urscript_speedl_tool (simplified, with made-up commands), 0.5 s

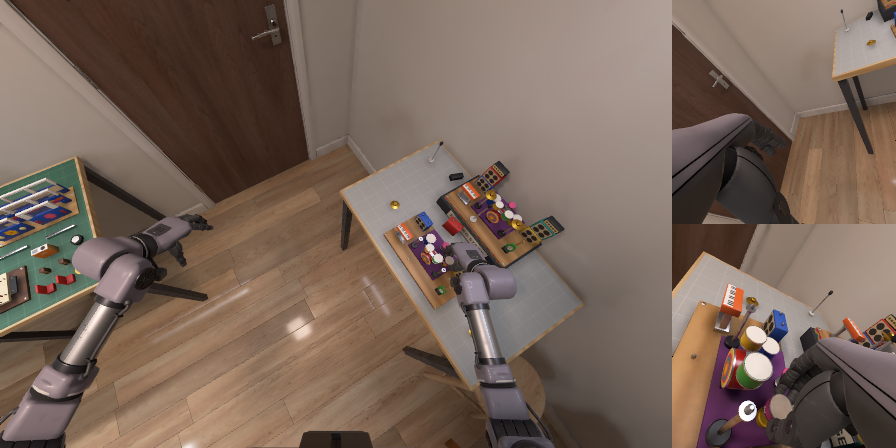R 381 838 194, 0 100 0, 0 0 100, 23, tips 14 28 125, 22 66 125, 5 65 125, -12 43 56, -28 40 51. L -391 677 204, 0 100 0, -38 0 -93, 96, tips 15 12 123, 26 -105 124, 5 -106 125, -16 -106 122, -40 -102 103. Base. Head 0 69. Camera 1707, 0 93 36, 100 0 0

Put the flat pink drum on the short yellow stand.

right: speedl(in_tool([0.000, 0.000, 0.000, 0.00, 0.00, 0.00]), a=5)
right: rq_move(189)
right: set_thumb([-0.002, -0.026, 0.005])
right: set_index([0.002, 0.015, 0.004])
right: set_middle([0.000, 0.013, 0.004])
right: set_ring([0.000, 0.000, 0.000])
right: set_little([0.000, 0.000, 0.000])
left: speedl(in_tool([0.000, 0.000, 0.000, 0.00, 0.00, 0.00]), a=5)
left: rq_move(0)
left: set_thumb([0.000, 0.000, 0.000])
left: set_index([0.000, 0.000, 0.000])
left: set_middle([0.000, 0.000, 0.000])
left: set_ring([0.000, 0.000, 0.000])
left: set_little([0.000, 0.000, 0.000])
set_base([0.000, 0.000, 0.000])
set_head([0.00, 0.00])
